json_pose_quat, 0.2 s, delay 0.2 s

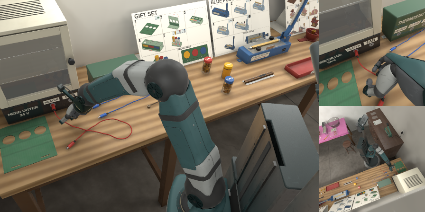R 563 -289 57, 65 29 -70, -15 -85 -50, 15, tips 17 26 106, 17 68 107, 7 44 74. Base. Camera 208 396 858, 0 -71 -70, -100 -6 6
{"arm": {"position": [0.563, -0.289, 0.057], "rotation": [0.217, -0.908, 0.161, -0.322], "gripper": 0.015, "thumb": [0.017, 0.026, 0.106], "index": [0.017, 0.068, 0.107], "middle": [0.007, 0.044, 0.074]}, "base": [0.000, 0.000, 0.000]}

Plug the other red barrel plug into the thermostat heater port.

{"arm": {"position": [0.536, -0.249, 0.052], "rotation": [0.156, -0.956, -0.086, -0.234], "gripper": 0.014}}
